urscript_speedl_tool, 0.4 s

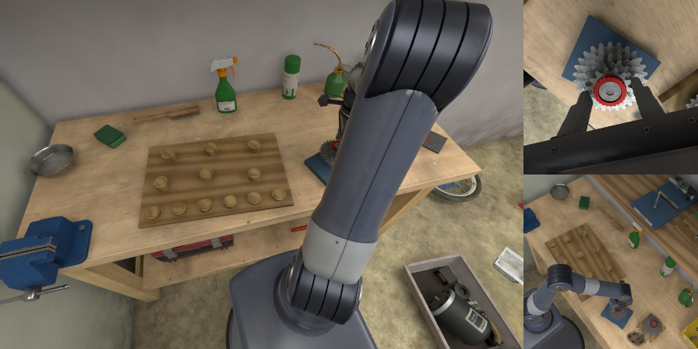R 245 553 504, 0 100 0, 16 0 99, 54. Camera 668, 0 82 57, 100 0 0

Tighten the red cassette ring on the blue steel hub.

speedl(in_tool([0.000, -0.001, 0.000, 0.00, 0.00, 0.02]), a=5)
rq_move(186)
